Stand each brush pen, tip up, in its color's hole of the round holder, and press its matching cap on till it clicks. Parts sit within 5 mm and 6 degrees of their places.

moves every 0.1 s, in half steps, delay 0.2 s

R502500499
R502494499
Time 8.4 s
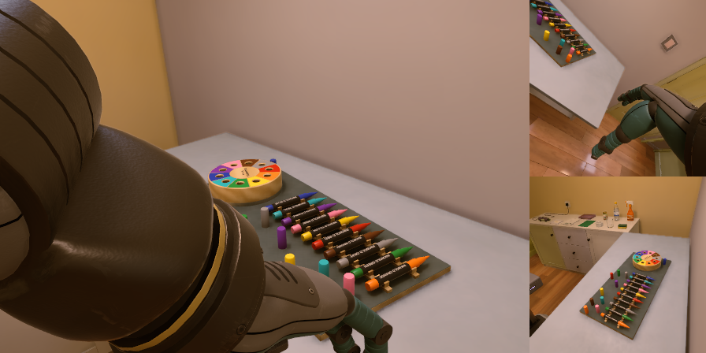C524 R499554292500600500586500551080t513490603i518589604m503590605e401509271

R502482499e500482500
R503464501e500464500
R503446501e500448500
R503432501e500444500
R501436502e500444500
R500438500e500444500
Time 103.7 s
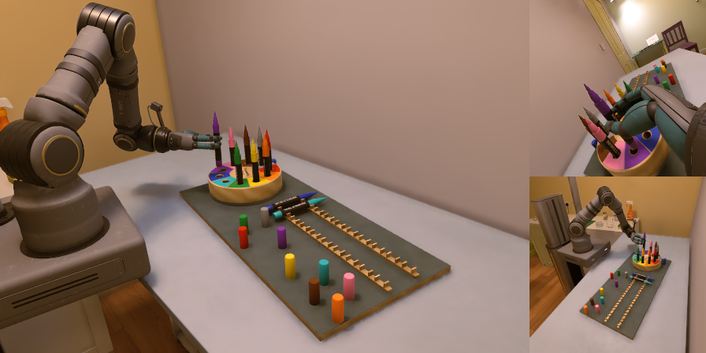C524 R463582500585519550551500414011t513527604i518551605m504552605e425512457

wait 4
R503500498
hold
hold
R502502499499500498500
R501506497499500496500
R501510497
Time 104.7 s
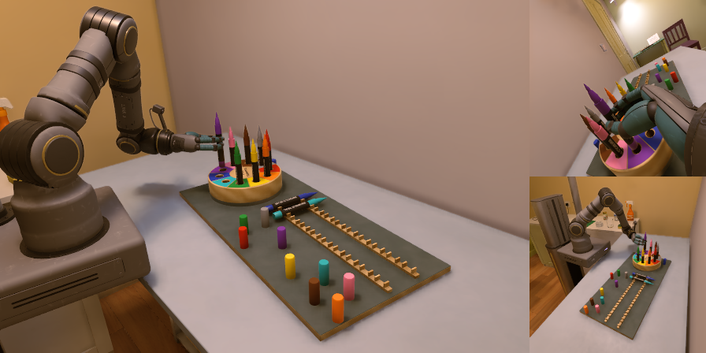C524 R464583501585518550551500414011t513527604i518551605m504552605e425513458

R501512497
R502514499499500498500
R502514499
R502514499
R502514499
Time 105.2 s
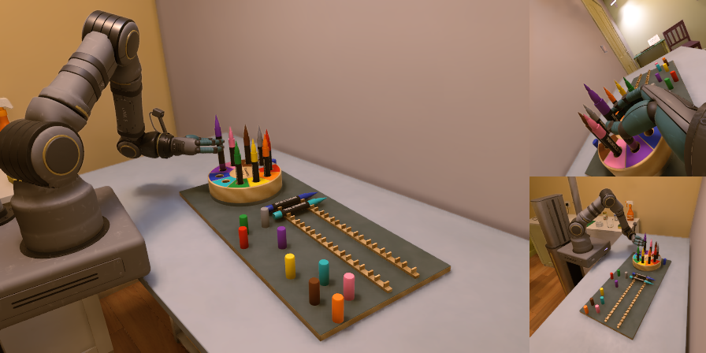C524 R464585501585516550551499414011t513527604i518551605m504552605e425515460

R502514499
R502514499
R502514499
R501514497
R501514497t501509498i499493498
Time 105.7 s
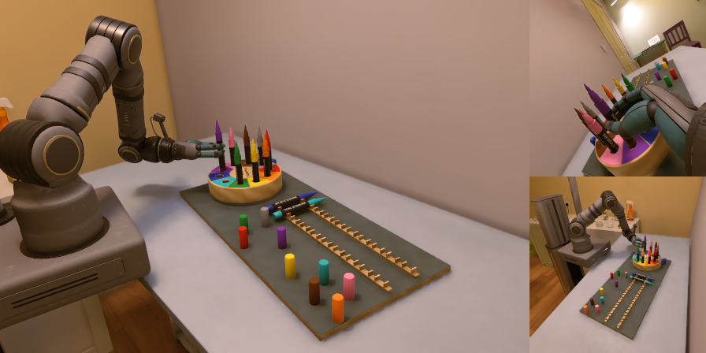C524 R464588501585516550551498414011t513527604i518551605m504552605e425518461

R501516497
R502516499
R502516499
R502514499
R502514499
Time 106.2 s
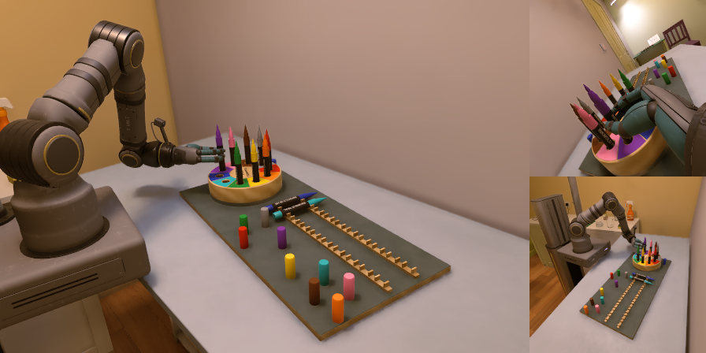C524 R464591500585516550551498414011t513527604i518551605m504551605e426520463

R502512499
hold
hold
hold
hold
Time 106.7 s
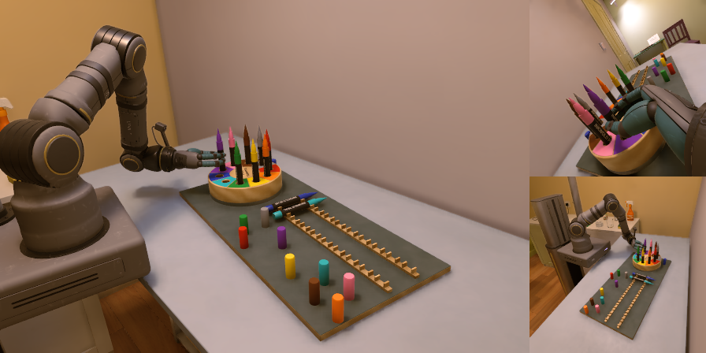C524 R464594501585516550551498414011t513527604i518551605m504551605e426522464

R502502499t501505499i500497499m500498500
Rt500501500i500499500m500499500
R502504499t500499500i500501500m500501500
Rt500499500i500502500m500502500
Rt500498500i500503500m500503500
R501498497t500497500i500503500m500503500
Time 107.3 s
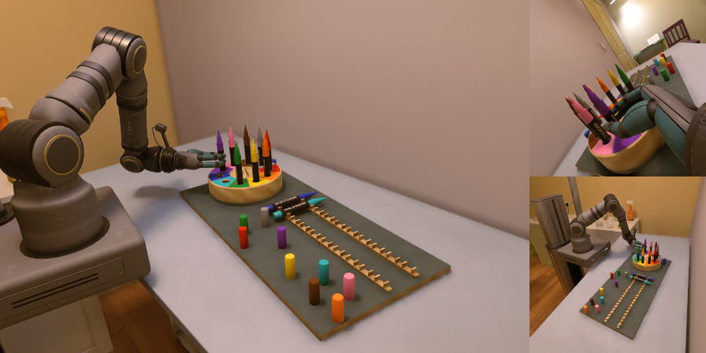C524 R464595501585516550551498414014t513525605i518552605m504552605e426523464

R496492493t500495500i500505500m500505500
R487484487499500503500
R473462475496500512500
R464438464491498523500i500502500
R470414453485496535500
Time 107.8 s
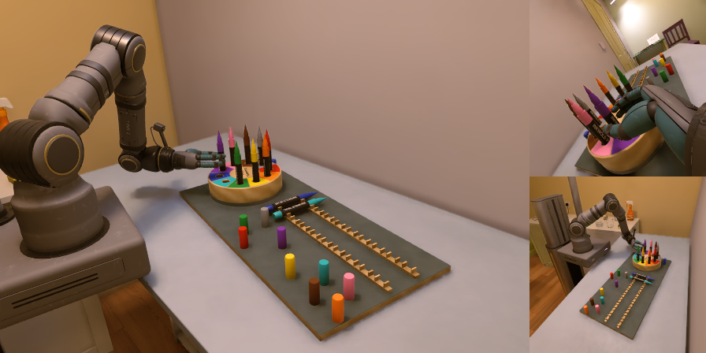C524 R463594500585516550551498414023t512521605i518557605m504557605e426522464

R486398447481496540500
R511392442479496543500
R532394440478496546500
R555406436477496547500
R574422435477496547500
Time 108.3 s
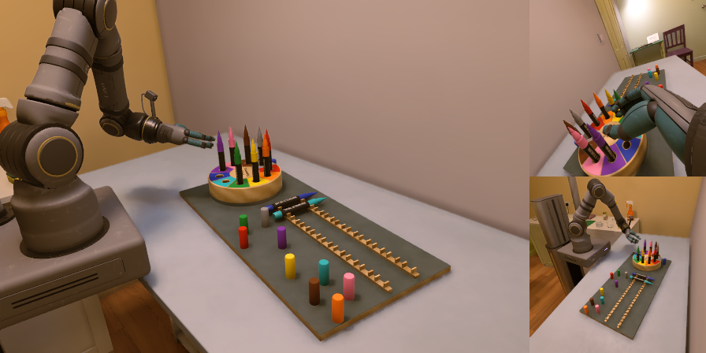C524 R459577490576542549553502415026t512520605i518559605m504558605e422501445

R590444437478496546500
R601466439479494548500
R608492441479494548500
R610514445479494548500
R608536449478494546500
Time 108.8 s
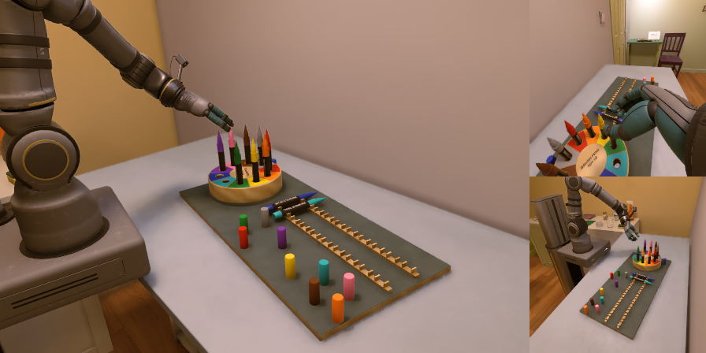C524 R474565477556572541554507416026t512520605i518559605m504558605e408489420

R606554452478494546500
R599570457478494546500
R592580461478494549500
R585588464478496549500
R580594468479496548500
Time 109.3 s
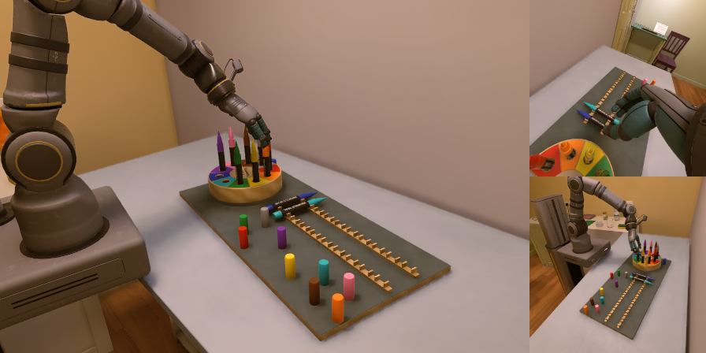C524 R494575468527591531554512416026t512520605i518559605m504558605e419491421

R574602469478496546500
R567606474478494546500
R557606478480494545500
R548600482482496541500
R534580486485496532500
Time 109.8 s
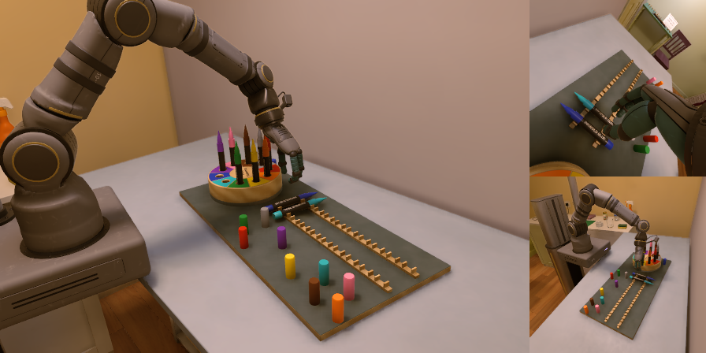C524 R508595461494599516551517416026t512520605i518559605m504558605e443504427

R522558493489498522500
R509532496
hold
R502504499
hold
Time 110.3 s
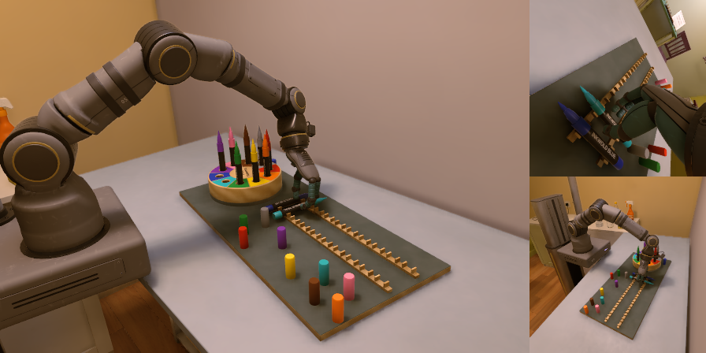C524 R513608459475597507549519415026t512520605i518559605m504558605e456520432

hold
hold
hold
hold
R498500501
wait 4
R501510497t500507500i500495500m500495500
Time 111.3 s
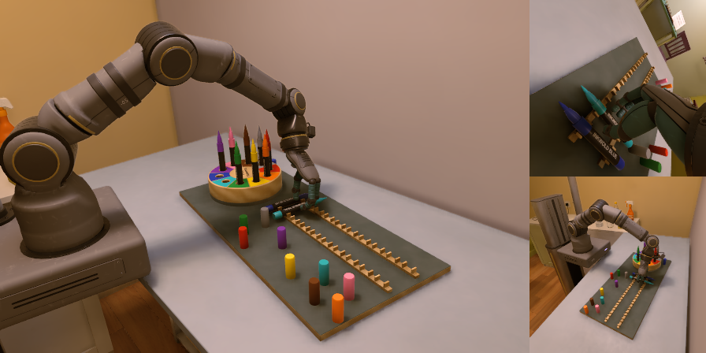C524 R513609459476597507549519415026t512520605i518559605m504558605e456521432

R502520499
R502520499i500495500m500495500
Rt500506500i500494500m500495500
Rt500505500i500495500m500495500
R499502498t500500499m500501500
Rt501505498i500498499m500499499
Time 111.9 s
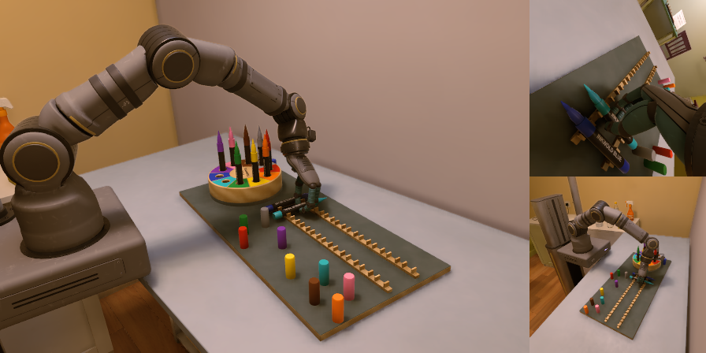C524 R513611459476597507549519415014t512526605i518553606m504553605e457522432

R499502498501500502500t501510497i500496498m500498499
Rt501513496i500494497m500496498
R500500500
Ri499493498
hold
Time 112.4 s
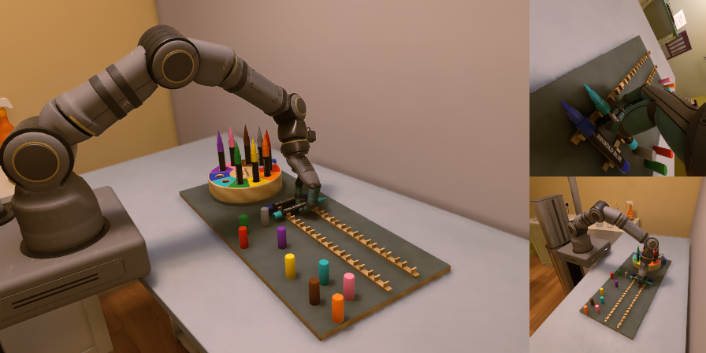C524 R513611459475597507549519415012t513528605i518552605m503552605e457522432

R500494500
R499486498501500497500
R497468499503500493500
R493446500508502483500
R484426501513504472500
R476416504517504464500
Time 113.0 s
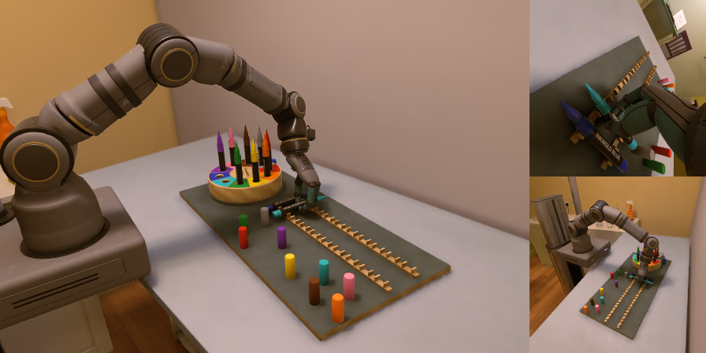C524 R513610459476597508550519415011t512528604i517552605m503552605e457521432

R466414506520504458500
R460418508521504457500
R451422509522504454500
R447424512522504454500
R441428513522506454500
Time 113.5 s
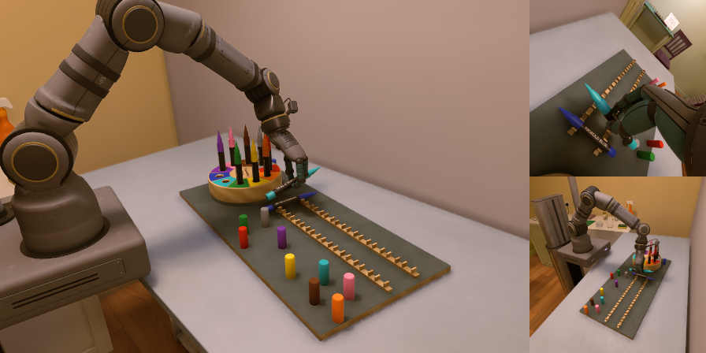C524 R509594460500598519552516416011t512528604i517552605m503552605e444504427

R438434516521506457500
R433440519521506457500
R430446521520504455500
R426450523522504454500
R423458526522504454500
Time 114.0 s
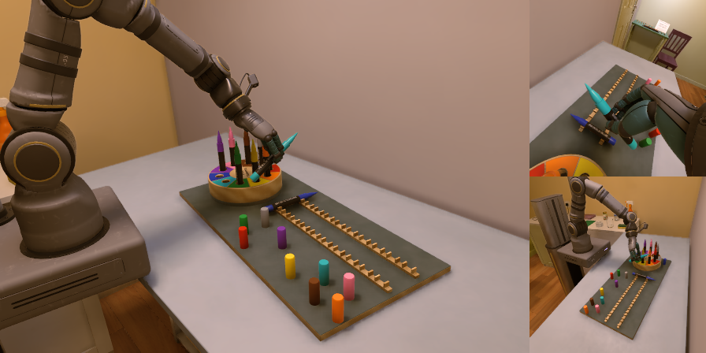C524 R498580464531589532553512416011t512528604i517552605m503552605e423492422

R420466528522506454500
R418474529522506454500
R418486532522506454500
R420500535522504454500
R424518537522504454500
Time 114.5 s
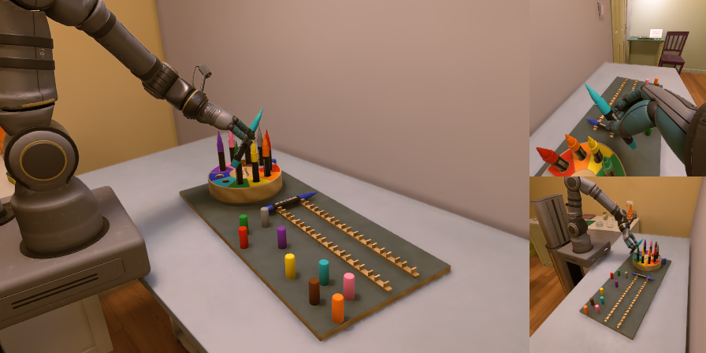C524 R483571469559569542554506416011t512528604i517552605m503552605e410489419

R432534542523504455500
R446550542523504455500
R465564541523504455500
R484564533521504459500
R497554524516502467500
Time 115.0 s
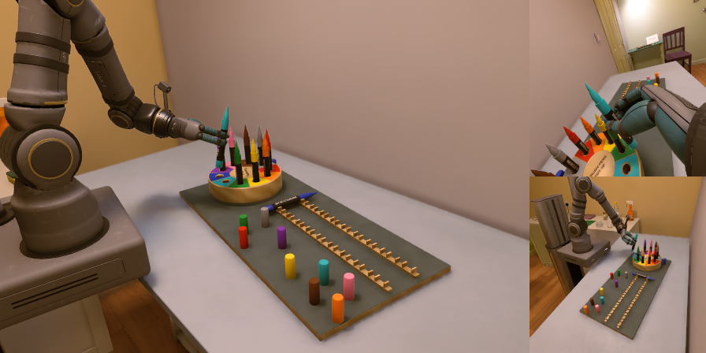C524 R470573476576544548552502415011t512528604i517552605m503552605e418493431

R505536514511500478500
hold
hold
R502502499
hold
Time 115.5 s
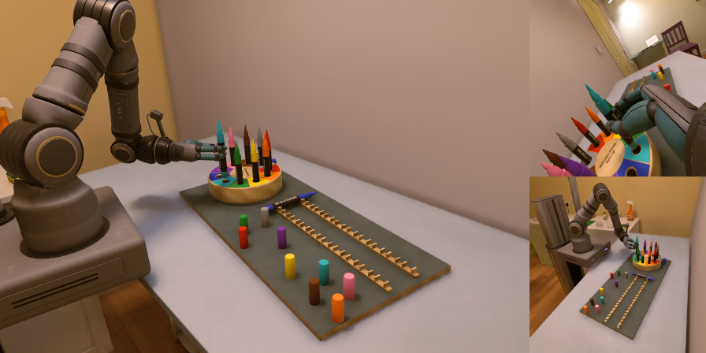C524 R467583482585518550551500414011t512528604i517552605m503552605e428507450

hold
hold
hold
R503500498
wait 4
R501504497
R499508498497500499500t500510497
R499512498
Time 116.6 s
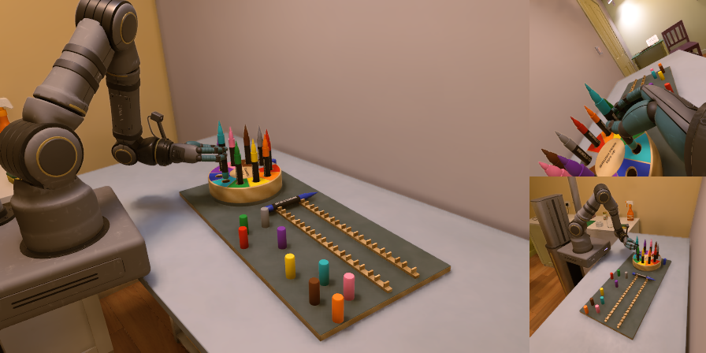C524 R468583482585518550551500414011t512528604i517552605m503552605e428507450

R500512500
R502514499
R502514499
R502516499
R502514499
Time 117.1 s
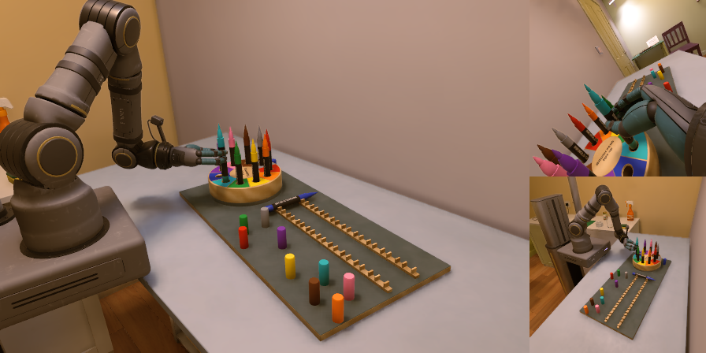C524 R467586482585518550551498414011t512528604i517552605m503552605e429509452

R502514499
R502514499
R502514499
R502516499
R502516499
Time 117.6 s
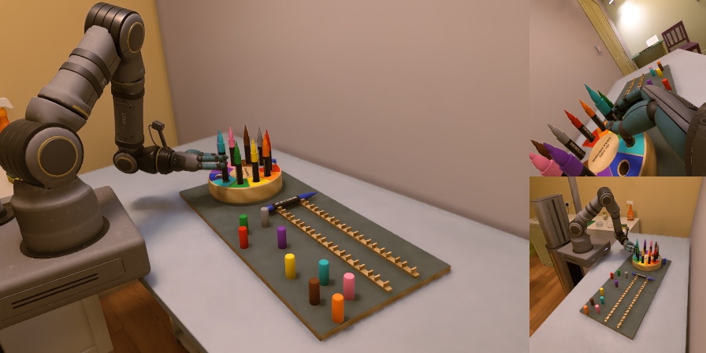C524 R467589482585518550551499414011t512528604i517552605m503552605e429512454

R502516499
R502514499
R502514499
R502514499
R502514499
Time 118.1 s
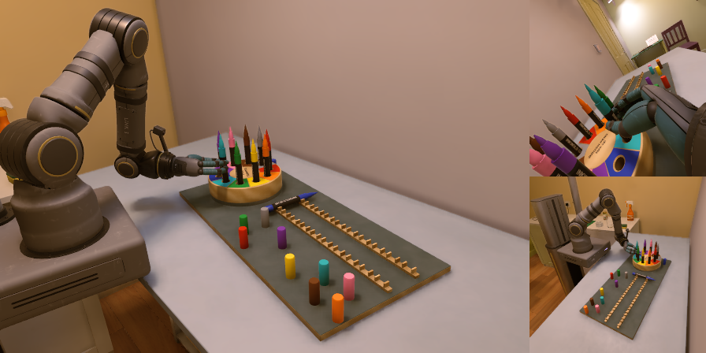C524 R468592482585518550551499414011t512528604i517552605m503552605e430514456

hold
hold
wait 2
R502502499t500505499i500496499m500498500
R502504499t501500500i500499500m500499500
Rt500499500i500501500m500501500
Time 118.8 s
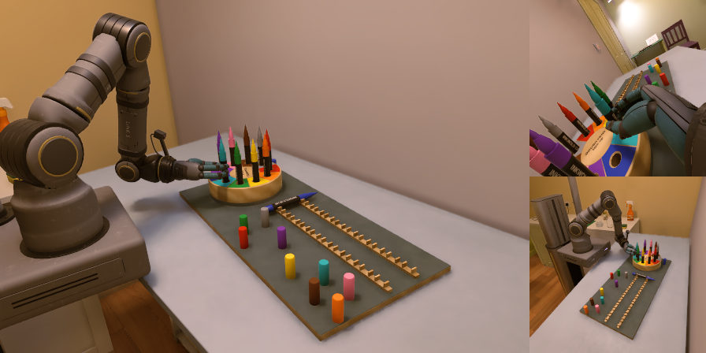C524 R468594482585518550551499414011t512528604i517552605m503552605e431516458

Rt500499500i500502500m500502500
Rt500498500i500503500m500503500
R501500497t500498500i500503500m500503500
R496494493498500501500t500494500i500505500m500505500
R488484489498500504500m500503500
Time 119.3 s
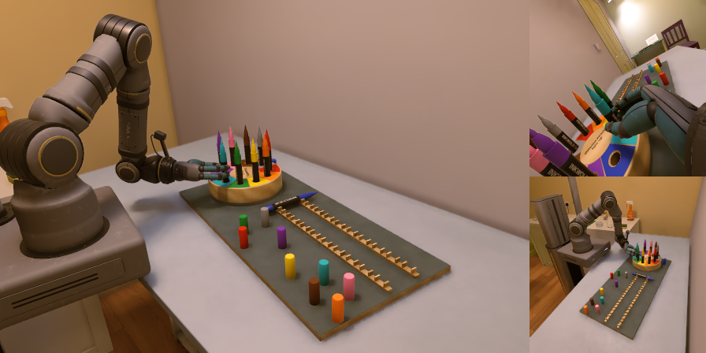C524 R468595482585518550551499414016t512525605i518554606m503555605e431517458

R479462483493498514500m500502500
R473442478489498527500t501498500m500501500
R476424472484498537500
R487412470482498541500
R506406469479496543500
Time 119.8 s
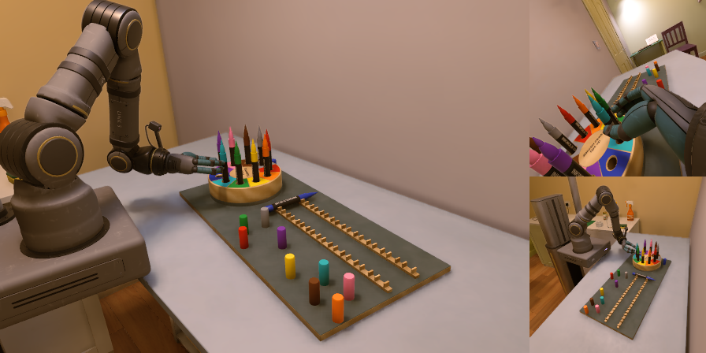C524 R464589480582528550552500414026t512520605i518559606m503558605e429510453

R524406471479496543500
R544414472478494546500
R561426476478494546500
R579448480481494547500
R590470483480494545500
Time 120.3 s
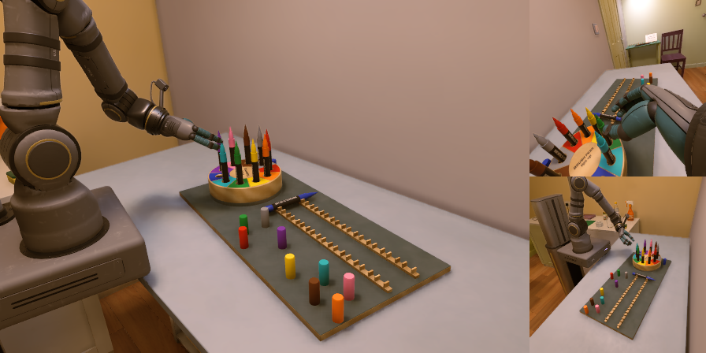C524 R466574474570555545552503415026t513520605i518559606m503559605e412490425

R596498485480494545500
R596520485480494545500
R592542486480494545500
R588556486478494546500
R580568489478494546500
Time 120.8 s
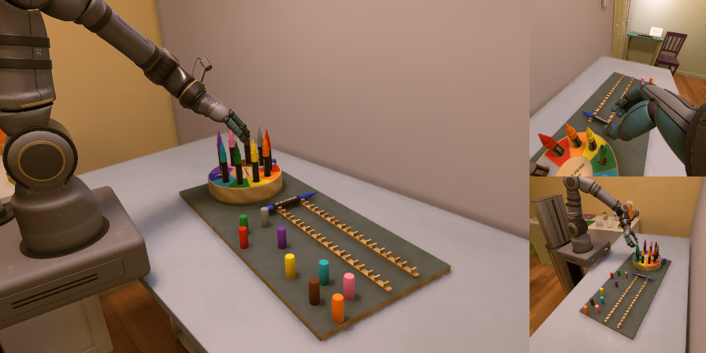C524 R483570470544582537554509416026t513520605i518559606m503559605e409489418

R574576491478494546500
R568582493480494545500
R566586494480496545500
R560590496480496545500
R555592496480496545500
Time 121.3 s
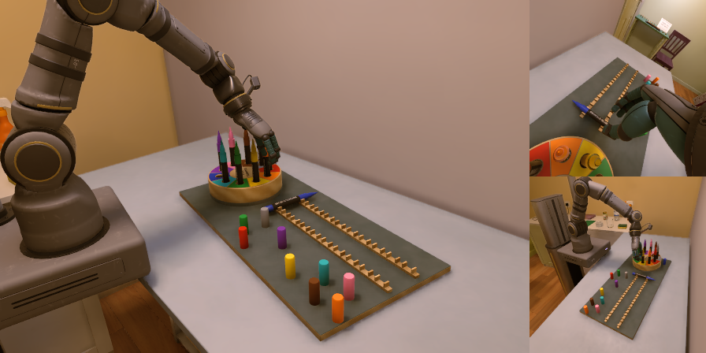C524 R497585468514596525553514416026t513520605i518559606m503559605e429495425

R548594496480496545500
R544588497482496541500
R534572496486496533500
R523552499491498523500
R512530499495498513500
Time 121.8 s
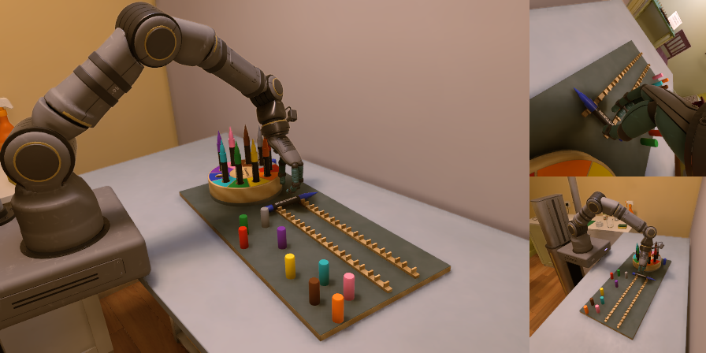C524 R507603467483598511550518415026t513520605i518559606m503559605e450513432

R504514499
hold
hold
hold
R502510499t500506500i500494500m500495500
R502520499
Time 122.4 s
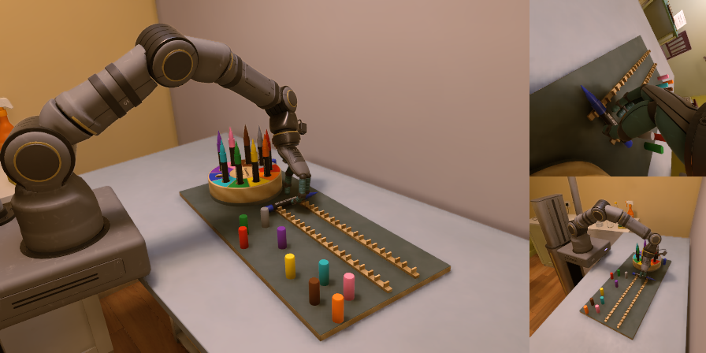C524 R509609467475596507549519415026t513520605i518559606m503559605e456522435

R502520499t500506500i500494500m500495500
Rt500506500i500494500m500495500
Rt500505500i500494500m500495500
Rt500500499m500495500
Rt500504499i500497499m500500499
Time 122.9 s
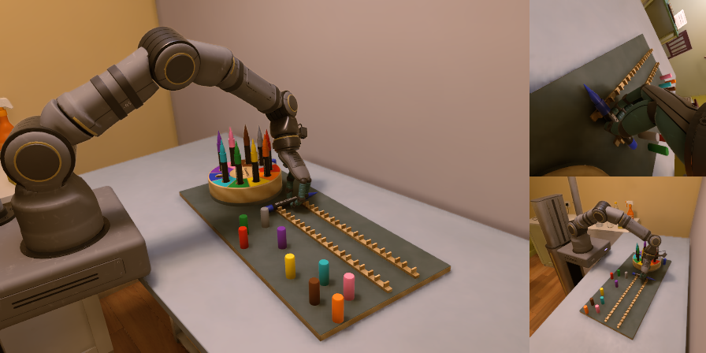C524 R509611467475597507549519415013t513526605i518552606m503553605e457523435

Rt501509497i500495498m500499499
Rt501514496i500494497m500499499
Rt501514496i500493497m500497499
Ri499492497
Rt501512497
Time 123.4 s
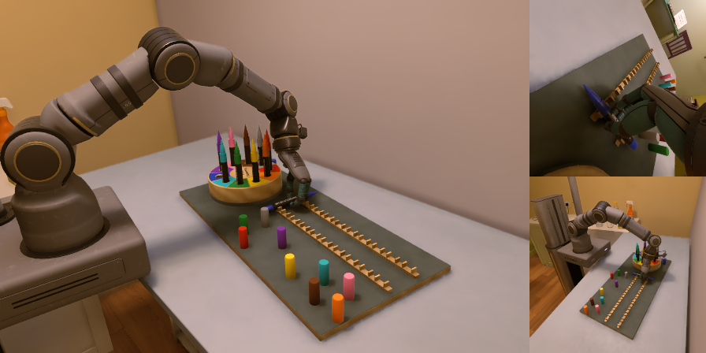C524 R509611467475597507549519415011t513527604i518551606m503552605e457523435

R502494499
R499486498
R497466499502502492500
R491440501503506483500
R482416502506508474500
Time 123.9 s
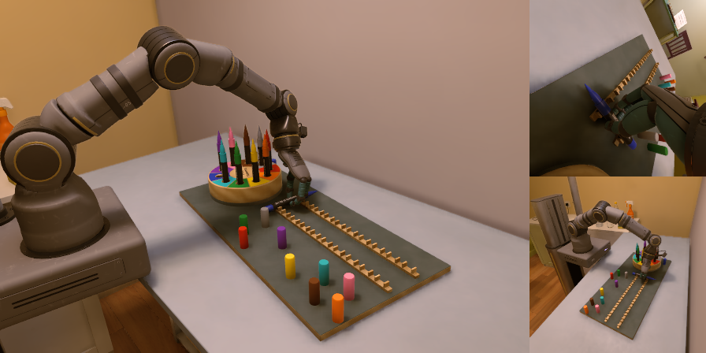C524 R509610467475597507550519415011t513527605i517551605m503552605e456523435

R472400505508512466500
R463392506510514457500
R456390510510514454500
R450392512510514454500
R446396513510514454500
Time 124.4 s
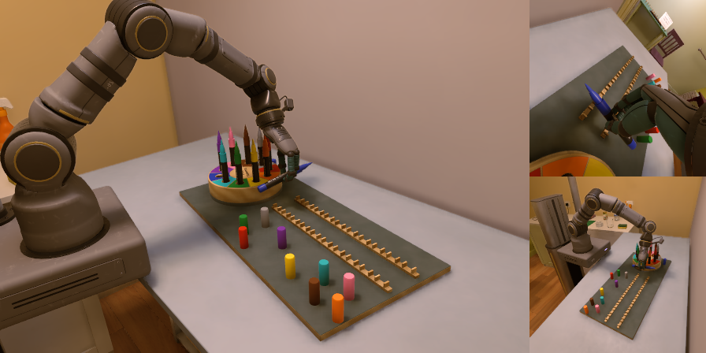C524 R505593468497599513547513413011t513527605i517551605m503552605e447509432

R440400514510514454500
R435404518510514454500
R429408519510514454500
R424414523512514453500
R419420526512516453500
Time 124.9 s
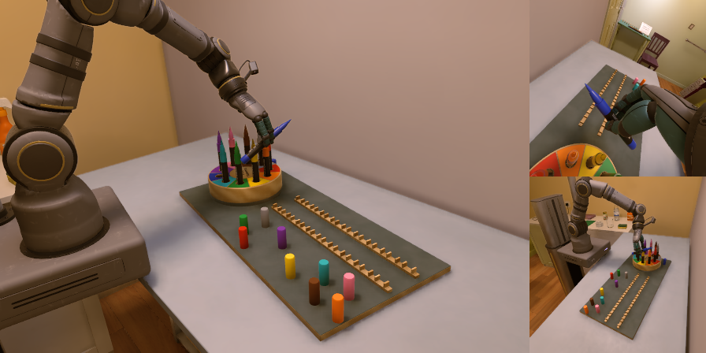C524 R494572471530593519541505409011t513527605i517551605m503552605e429495428

R413430528512516453500
R406444532509516453500
R401460536509514453500
R398484538509514453500
R400510541512514453500
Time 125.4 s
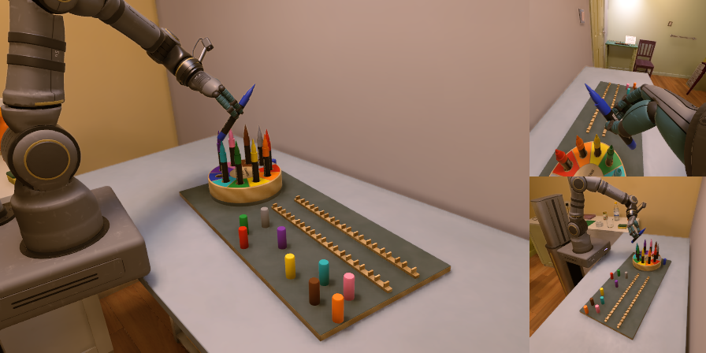C524 R478557477560577521532500405011t513527605i517551605m503552605e415490425

R408540543512514453500
R423566543512514453500
R444588538512514453500
R468602534512514453500
R495606528512514453500e514594621
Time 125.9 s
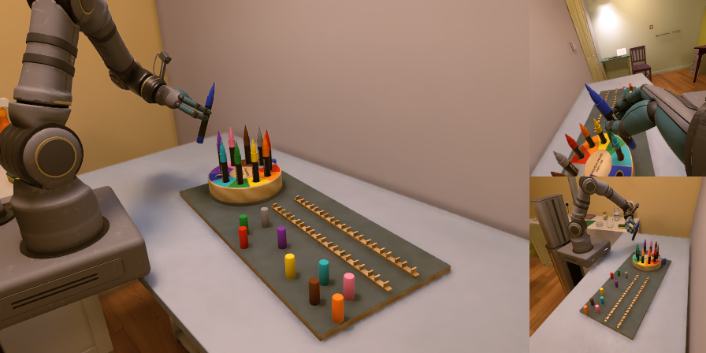C524 R460562485584552518523498403011t513527605i517551605m503552605e417494436

R517602522511514456500e497596609
R530582516509510463500e484582586
R531558510507508471500e482562558
R525534505505504482500e486538533
R516516502
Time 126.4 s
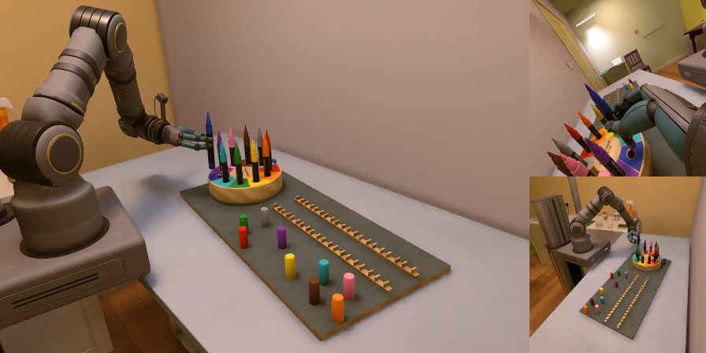C524 R460579490596526513513499401011t513527605i517551605m503552605e420512459

hold
hold
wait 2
R502502499499500503500
R500506500499500506500
R500510500
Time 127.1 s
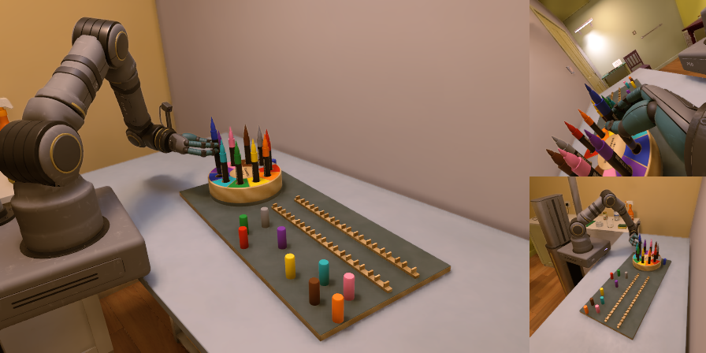C524 R463583491598518511511500401011t513527605i517551605m503552605e418517463

R500512500
R502514499
R502514499
R502514499
R502514499
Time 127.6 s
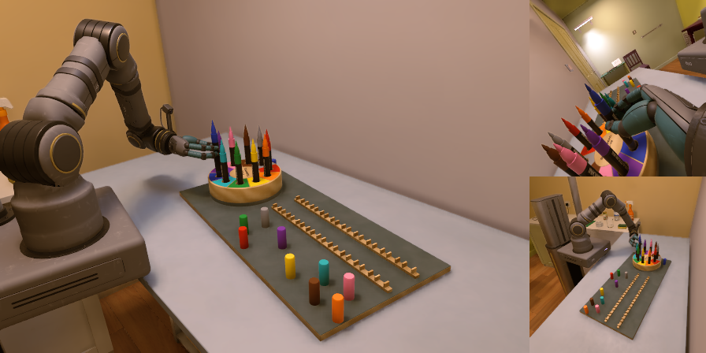C524 R463586491597520511511500401011t513527605i517551605m503552605e418518464

R501514497
R501514497
R501514497
R503514498
R503514498m501496498
